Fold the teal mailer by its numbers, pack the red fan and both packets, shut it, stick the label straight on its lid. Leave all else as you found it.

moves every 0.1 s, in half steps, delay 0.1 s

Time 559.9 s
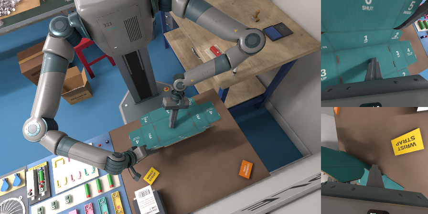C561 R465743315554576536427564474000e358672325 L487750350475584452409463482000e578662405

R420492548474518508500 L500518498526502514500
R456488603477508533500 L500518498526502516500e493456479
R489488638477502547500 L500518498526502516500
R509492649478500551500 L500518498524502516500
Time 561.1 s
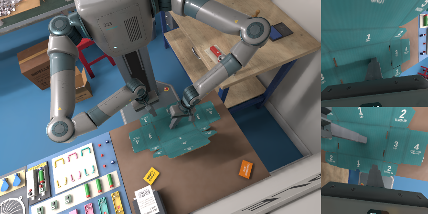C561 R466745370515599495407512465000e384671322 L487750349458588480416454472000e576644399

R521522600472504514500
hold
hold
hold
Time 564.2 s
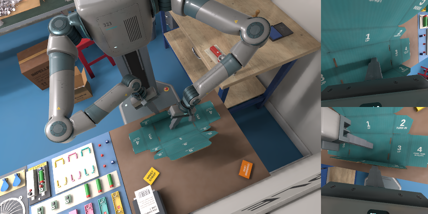C561 R470740365532594488410527467000e382669322 L487750349458588479416453472000e576645399

R515514458
R512516463
hold
R502508486
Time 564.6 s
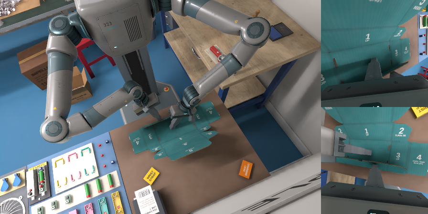C561 R473741358533594488410528467000e379668321 L487750349458588479416453472000e576645399

hold
hold
hold
hold
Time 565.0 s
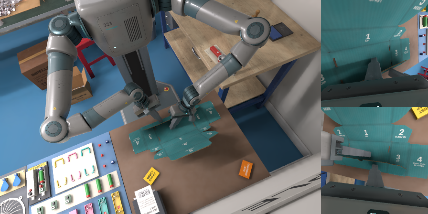C561 R473742357533594488410528467000e379669321 L487750349458588479416453472000e576645399

R469496501510498485500
R438492507523494471500e341498518
R409496512531492454500e271500542
R398502517533492442500e244500570
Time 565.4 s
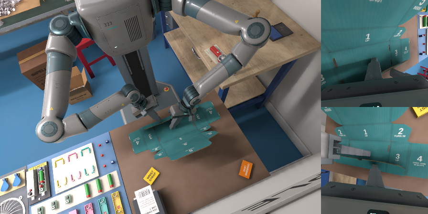C561 R471742357539592493412534467000e370669322 L487750349457588479416453472000e576645399

R395510514508484436500e247520603
R395514510476474434500
R413514499467474450500
R445512488486482474500
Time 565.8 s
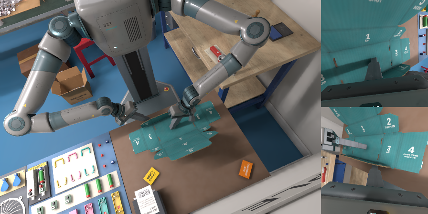C561 R455743359566575504431563464000e331672335 L487750349458588480416454472000e576645399

R484502471511490496500
R512494463529496509500
R524486461536500514500
R534480463538502516500
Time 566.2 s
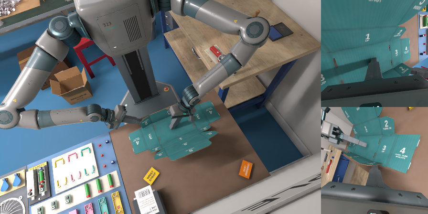C561 R449744356573568509441569458000e322666339 L487750349458588479416454472000e576645399

R546476467536502516500e606402427
R560476477528502512500e598436442 L499514504496500497500
R570484491519502509500 L499514504489498492500
R576496508 L499514504482498487500
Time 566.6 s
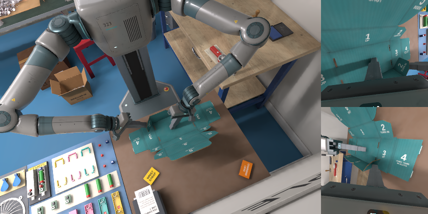C561 R455741351568570522436571472000e337651328 L487750349458588479416454472000e576645399

R574510521 L499514504478498484500
R563516528 L499514504476498484500
R545516525 L499514504476498484500
R510506503 L499512504476496484500
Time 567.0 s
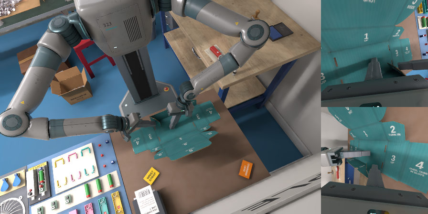C561 R466742353566571525434571475000e348654323 L487750349465588469413457477000e578651402

R463492466e462484510 L499512506476496484500
R424482430e417482528 L499512504480496487500
R405478405502500500500e392504544 L499512504487498490500
R411480391508500503500e406520544
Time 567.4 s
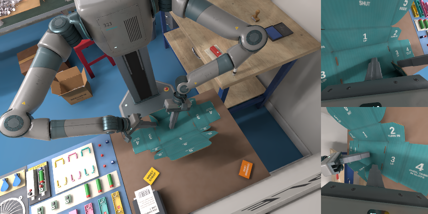C561 R464742349566571525433570475000e345654325 L487750349473585455410461481000e579659405

R430490378517498505500e447532530 L499514504
R455498370521498505500
R486506364521498505500
R514514369517500505500
